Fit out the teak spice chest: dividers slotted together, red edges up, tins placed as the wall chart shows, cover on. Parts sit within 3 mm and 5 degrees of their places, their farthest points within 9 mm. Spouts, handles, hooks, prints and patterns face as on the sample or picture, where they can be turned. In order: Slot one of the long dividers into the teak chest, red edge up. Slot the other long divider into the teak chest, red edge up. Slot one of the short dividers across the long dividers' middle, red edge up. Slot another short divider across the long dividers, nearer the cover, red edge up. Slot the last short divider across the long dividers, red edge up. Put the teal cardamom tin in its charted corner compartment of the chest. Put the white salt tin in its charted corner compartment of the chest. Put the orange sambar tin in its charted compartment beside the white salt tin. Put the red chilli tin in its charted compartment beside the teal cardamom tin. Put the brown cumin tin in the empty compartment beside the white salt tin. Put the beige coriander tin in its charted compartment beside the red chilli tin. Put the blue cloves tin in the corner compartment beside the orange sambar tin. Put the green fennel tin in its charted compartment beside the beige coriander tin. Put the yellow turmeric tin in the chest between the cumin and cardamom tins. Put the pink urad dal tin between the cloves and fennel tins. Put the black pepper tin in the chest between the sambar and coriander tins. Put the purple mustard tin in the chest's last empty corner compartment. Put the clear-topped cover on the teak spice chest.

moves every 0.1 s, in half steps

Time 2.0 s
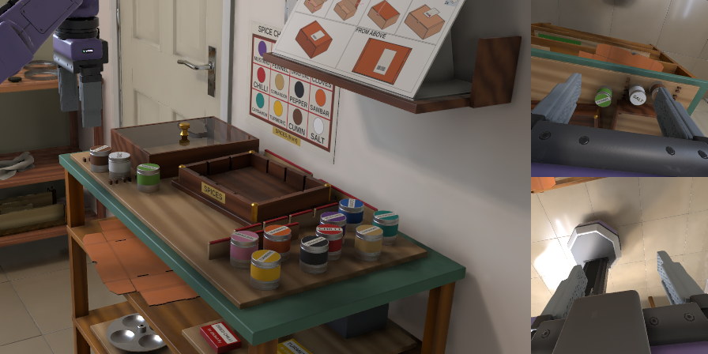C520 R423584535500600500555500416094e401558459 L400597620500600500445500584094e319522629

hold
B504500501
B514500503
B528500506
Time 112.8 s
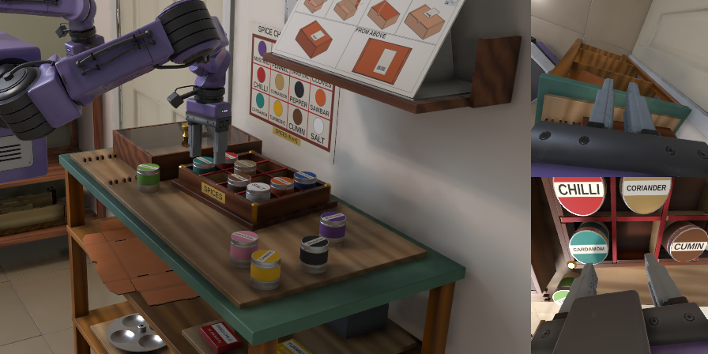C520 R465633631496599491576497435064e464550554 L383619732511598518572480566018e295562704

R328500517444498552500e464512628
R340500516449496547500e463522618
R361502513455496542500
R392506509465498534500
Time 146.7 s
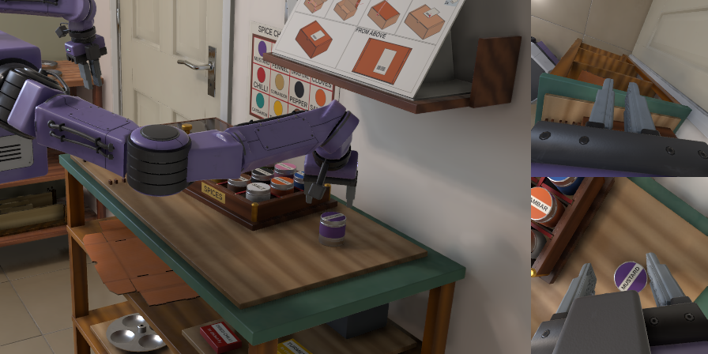C520 R533634579509584554599500484068e459589502 L383619732511598517572480566018e295563704

R519518474
hold
hold
hold
hold
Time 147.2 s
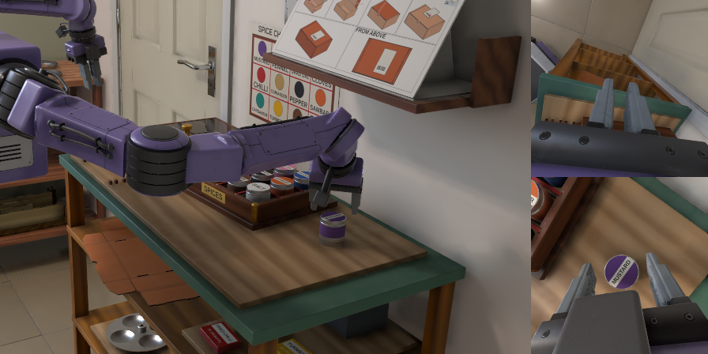C520 R535636577509584554599500483068e459590502 L383619732511598517572480566018e295562704

R500508500
R497518499
R497528499
R499532498
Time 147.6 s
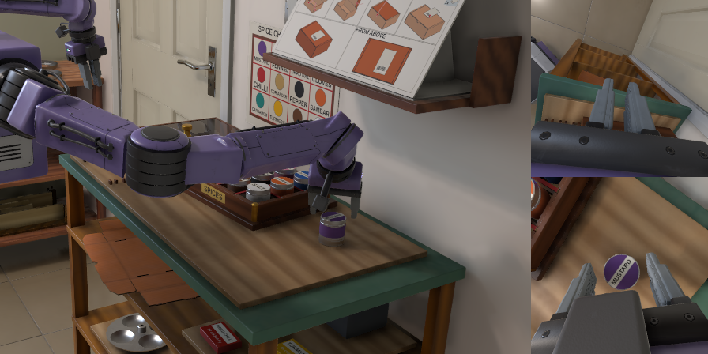C520 R535639577509584554599500483068e459590502 L383619732511598517572480566018e295562704

R500530500
R500522500
hold
R500506500500500500472
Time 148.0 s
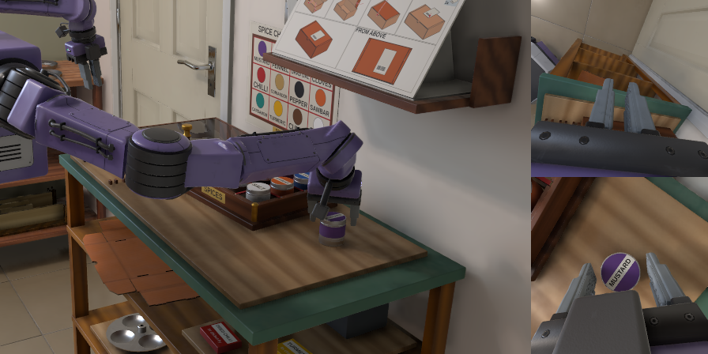C520 R535642577509584553599500483068e459591502 L383619732511598517572480566018e295562704

hold
hold
R500500500
R500498500
R500488500
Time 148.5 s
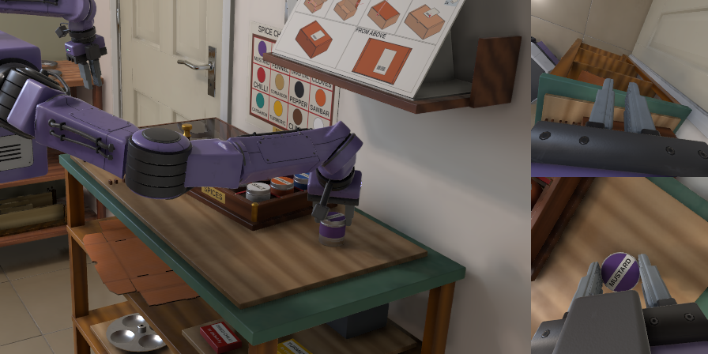C520 R535642577509584553599500483049e459591502 L383619732511598517572480566018e295562704

R500472500
R497440503500502500500
R495412509500504500500
R486398526500514500500e501482497
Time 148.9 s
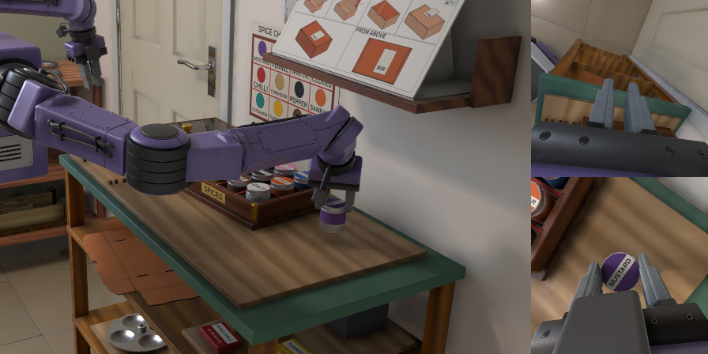C520 R535633577510584553598500482049e459589502 L383619732511598518572480566018e295562704

R476400548500524500500e502484499
R462424581500540500500e504492505
R450450606500552500500e508500512
R440474628500562500500
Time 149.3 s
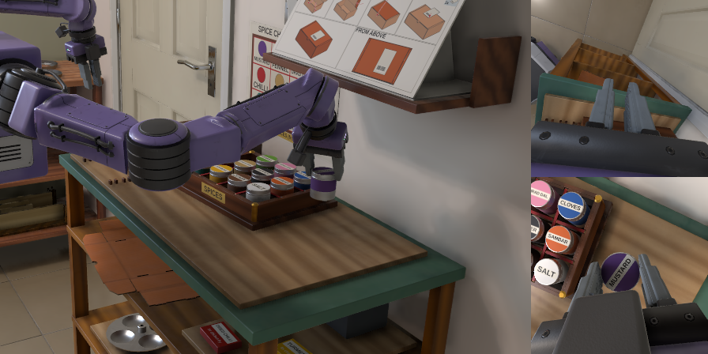C520 R529622590521585549592500462049e460587502 L383619732511598518572480566018e295563704

R434488640502568499500
R430494646502572499500
R428496647504574498500e546516600
R426496646502576499500e549516632
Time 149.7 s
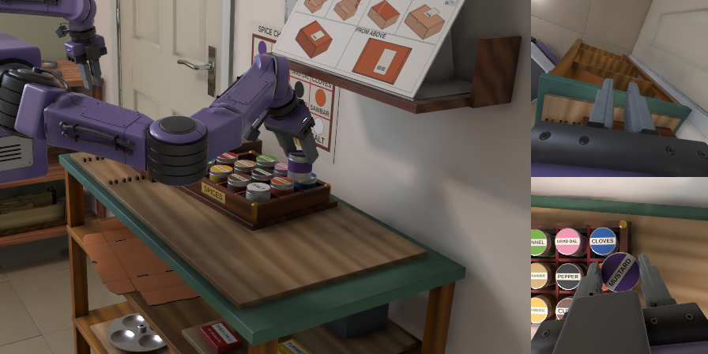C520 R518621612538585538572499430049e465589512 L383619732511598518572480566018e295562704

R426496646502576499500e544514656
R428496645502576499500e535504673
R428496645502576499500e520494689
R428498645501576497500e501484700
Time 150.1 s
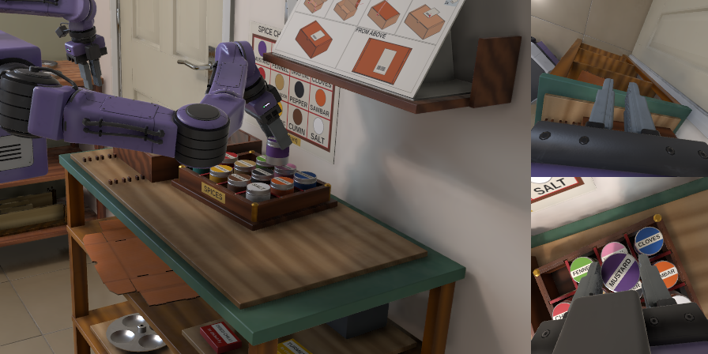C520 R507621634549585520538500408049e472590538 L383619732511598518572480566018e295562704

R427498643501574497500e480472702
R429498633501568497500e461472694
R434498620501562497500e444470677
R446510595502548499500e444482638
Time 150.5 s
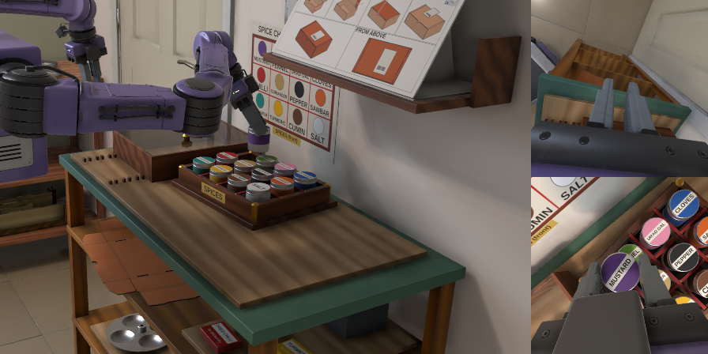C520 R497621655554584500502499400049e467586568 L383619732511598518572480566018e295562704

R461522568502536499500e450494602
R478532539
R490532518
R498524505
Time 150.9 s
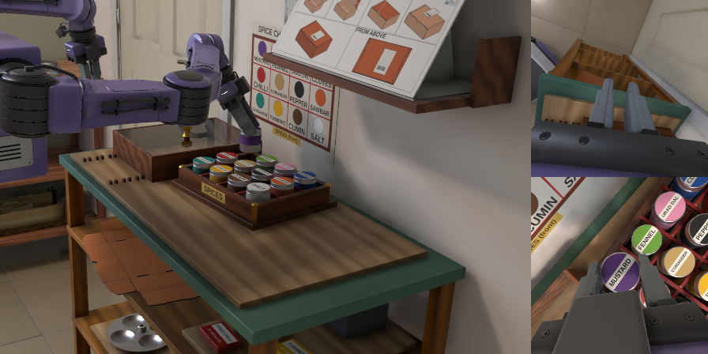C520 R493625662554584495491500400049e461586581 L383619732511598518572480566018e295562704

R500514500
hold
R499502498500502500500
hold
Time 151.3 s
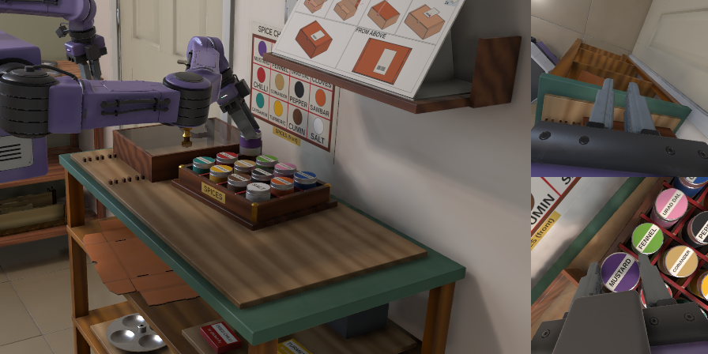C520 R493627662554584494490500400049e461587581 L383619732511598517572480566018e295562704

R500500500
R500500500
R500502500
R500510500
R498522501
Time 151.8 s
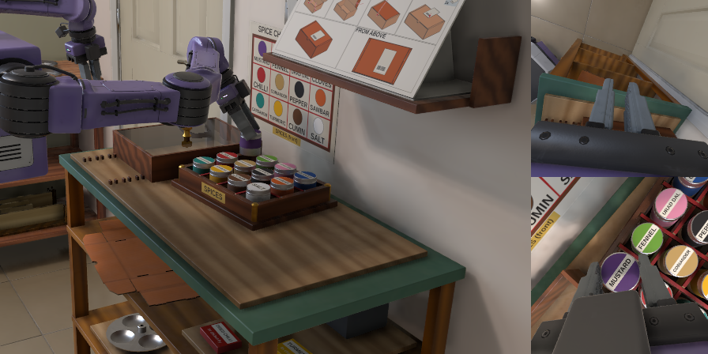C520 R493627662554584494490500401049e461587581 L383619732511598517572480566018e295562704

R499536498
R497548499e498526496
R499552498500498500500
R500550500
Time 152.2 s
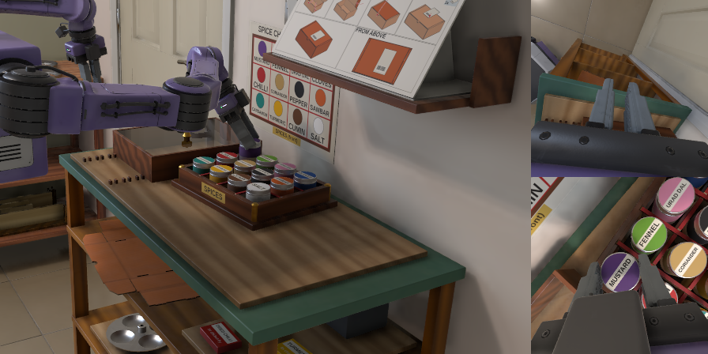C520 R493634662554584494490500401049e461590581 L383619732511598517572480566018e295563704

R500540500
R500526500
R500514500
hold
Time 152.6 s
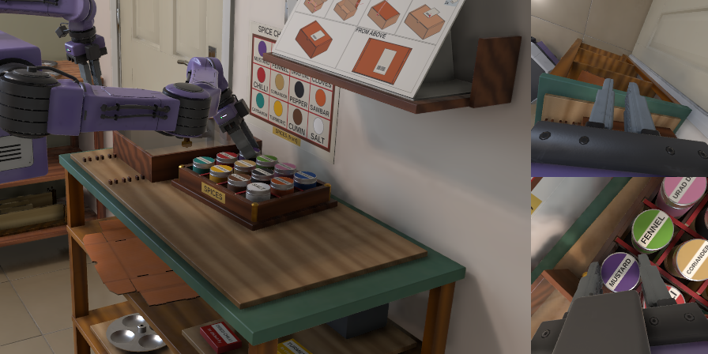C520 R493639662554584495490500400049e460592581 L383619732511598517572480566018e295563704

hold
hold
R500502500500500500515
hold
hold
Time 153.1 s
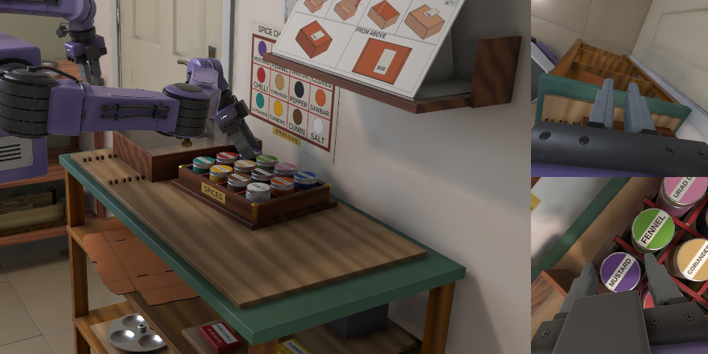C520 R493639662554584495490500400064e460592581 L383619732511598517572480566018e295563704

hold
R499494498
R499482498
R496464502500498500500
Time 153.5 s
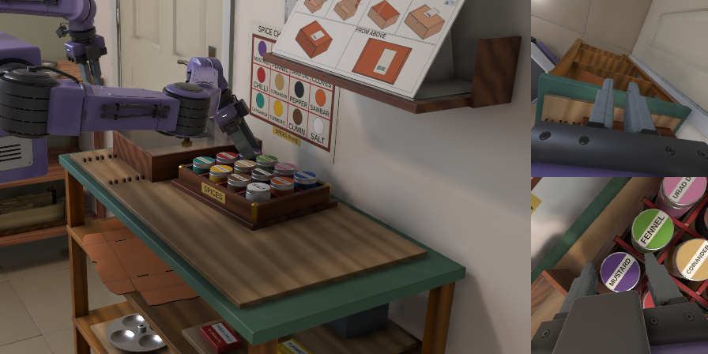C520 R493638662554584495490500400064e461591581 L383619732511598517572480566018e295563704

R494442505499494503500e502480504
R479434516494482507500
R462440528489464514500
R437458544485442520478e489486520
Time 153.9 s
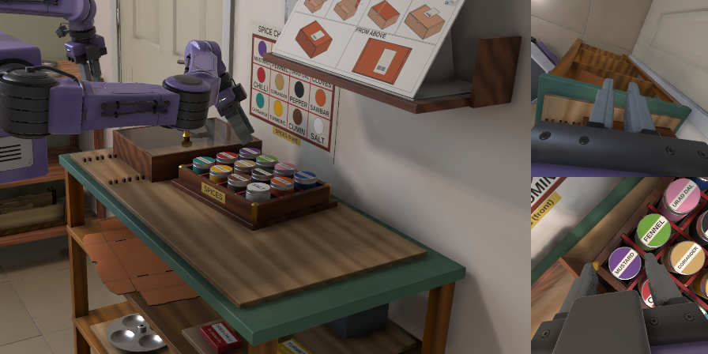C520 R490629665551586498502496400063e460588582 L383619732511598517572480566018e295563704

R415476560482420528500e483500525
R397490573483402530500e479506531
R387498580485390529500e475512536
R381500585489384525500e470518536
